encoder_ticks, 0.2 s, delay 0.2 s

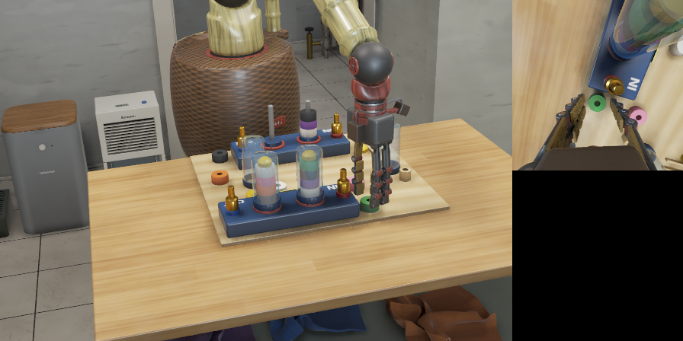R joints 17 55 18 48 -2 60 80, 779 -248 51, 0 -1 -100, -99 10 0, 52. Torso joints 291. Base. Camera 1724 -1244 769, -72 54 -44, 62 78 -6
2237,2670,2249,2592,2029,2726,2961,52,291,0,0,2048

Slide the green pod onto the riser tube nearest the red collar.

2236,2680,2254,2590,2028,2711,2962,52,291,0,0,2048
